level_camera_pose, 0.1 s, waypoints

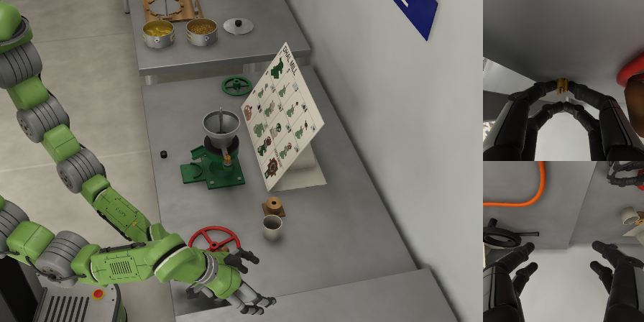R 43 1040 652, 67 71 22, -31 0 95, 89, tips 19 -52 147, 18 53 147, -18 53 147, -18 -52 147. L -9 1263 787, 77 63 -10, 13 0 99, 11, tips 18 11 146, 18 -16 147, -18 -6 144, -18 5 144. Base. Camera 1290, 1 71 70, 100 -1 0
R511760413567571522469500595089t500500500i500500500m500500500r500500500 L498816447577563490513500599011t500500500i500500500m500500500r500500500 B500500500

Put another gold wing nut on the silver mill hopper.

L495806449577563490513500599000t500496498i500512497m500504499r500496499 B500500499
